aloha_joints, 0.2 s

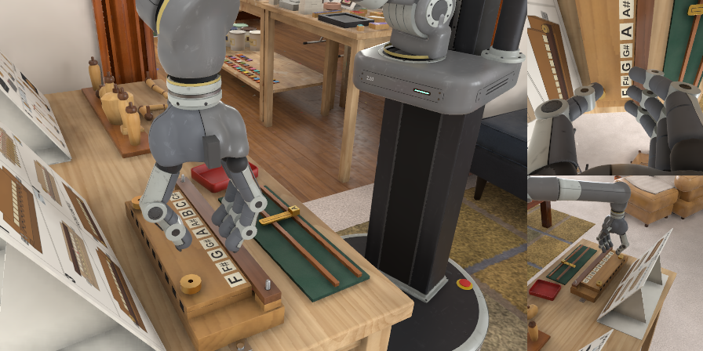R joints 20 67 66 62 -88 97 -152, 772 112 116, -2 0 -100, -92 39 2, 36, tips 0 -31 176, 30 28 178, 0 29 178, -30 28 178. Torso joints 720. Camera 1088 528 476, -63 -62 -48, -71 71 1
[0.343, 1.168, 1.149, 1.089, -1.528, 1.694, -2.644, 0.24, 0.000, -0.031, 0.176, 0.030, 0.028, 0.178, 0.000, 0.029, 0.178, -0.030, 0.028, 0.178, 0.720]

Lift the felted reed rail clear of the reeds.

[0.438, 1.120, 1.193, 1.255, -1.524, 1.652, -2.583, 0.24, 0.000, -0.030, 0.176, 0.030, 0.028, 0.178, 0.000, 0.029, 0.178, -0.030, 0.028, 0.178, 0.720]
